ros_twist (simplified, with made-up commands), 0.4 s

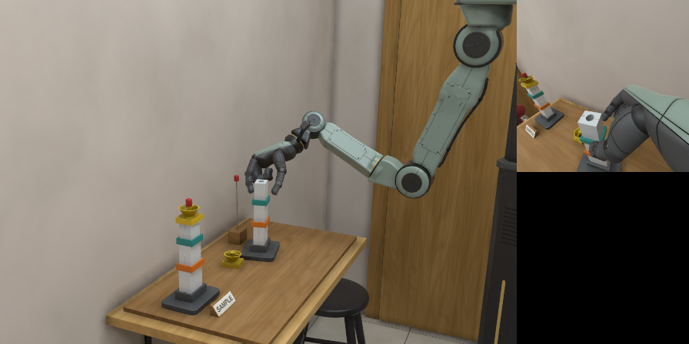R 502 374 203, -38 52 -76, 81 59 0, 31, tips 20 22 149, 20 91 150, 8 53 78, -13 50 70. Camera -685 1492 702, 71 -65 -27, -68 -74 1

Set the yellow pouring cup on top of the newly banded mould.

twist: {linear: {x: 0.014, y: -0.021, z: 0.028}, angular: {x: 0.00, y: 0.00, z: 0.02}}
gripper: {position: 0.035}
thumb: {thumb_x: 0.000, thumb_y: 0.000, thumb_z: 0.000}
index: {index_x: 0.000, index_y: 0.000, index_z: 0.000}
middle: {middle_x: 0.000, middle_y: -0.001, middle_z: 0.019}
ring: {ring_x: 0.000, ring_y: -0.005, ring_z: 0.016}
